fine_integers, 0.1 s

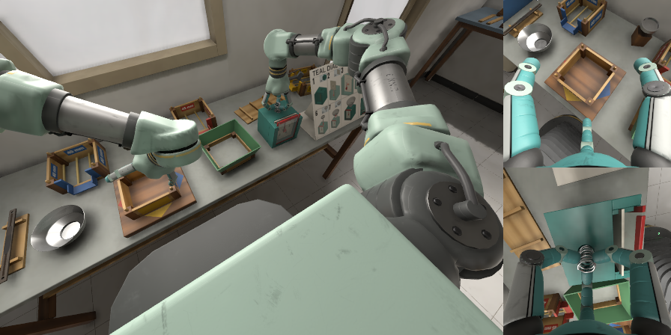R 565 -454 147, -3 -12 -99, -74 67 -5, 20, tips 0 -19 132, 16 8 132, -16 9 132. L 465 69 233, 56 43 -70, 81 -47 36, 142, tips 0 82 146, 71 -41 147, -71 -41 146. Base. Camera 87 -39 634, 47 -28 -84, -51 -86 0
56492,-45396,14701,12444,-27963,1412,2024,0,-1884,13209,1565,799,13223,-1564,883,13220,46527,6884,23338,-23681,-15965,-11896,14210,0,8177,14649,7111,-4122,14666,-7117,-4126,14634,0,0,0

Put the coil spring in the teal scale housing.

56484,-45641,14106,12660,-28495,489,538,0,-1419,12933,725,365,12724,-795,529,12788,46534,6927,23332,-23680,-15967,-11884,14210,0,8177,14645,7093,-4176,14690,-7024,-4059,14642,12,-14,0
